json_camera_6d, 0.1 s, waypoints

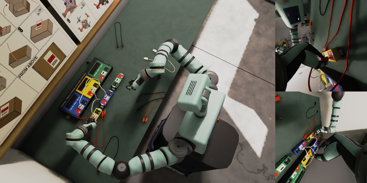R -49 -39 1221, -62 -2 78, -47 80 -36, 10, tips 12 23 105, 13 56 106, 6 36 62. L -277 168 1286, -26 -41 88, -96 14 -22, 2, tips 14 -29 104, 13 -49 105, 6 -38 53. Base. Camera 1333, 8 -37 -93
{"right": {"position": [-0.049, -0.039, 1.221], "rotation": [0.622, 0.595, 0.509, -0.474, 0.803, -0.360], "gripper": 0.010, "thumb": [0.012, 0.023, 0.105], "index": [0.013, 0.056, 0.106], "middle": [0.006, 0.036, 0.062]}, "left": {"position": [-0.277, 0.168, 1.286], "rotation": [0.031, 0.904, 0.427, -0.964, 0.140, -0.225], "gripper": 0.002, "thumb": [0.014, -0.029, 0.104], "index": [0.013, -0.049, 0.105], "middle": [0.006, -0.038, 0.053]}, "base": [0.000, 0.000, 0.000]}

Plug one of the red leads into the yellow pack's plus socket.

{"right": {"position": [-0.049, -0.039, 1.222], "rotation": [0.622, 0.596, 0.509, -0.474, 0.803, -0.361], "gripper": 0.011, "thumb": [0.012, 0.023, 0.105], "index": [0.013, 0.056, 0.106], "middle": [0.005, 0.036, 0.062]}, "left": {"position": [-0.277, 0.169, 1.288], "rotation": [0.031, 0.904, 0.427, -0.964, 0.140, -0.225], "gripper": 0.000, "thumb": [0.014, -0.037, 0.101], "index": [0.015, -0.038, 0.102], "middle": [0.006, -0.038, 0.053]}, "base": [0.000, 0.000, 0.000]}
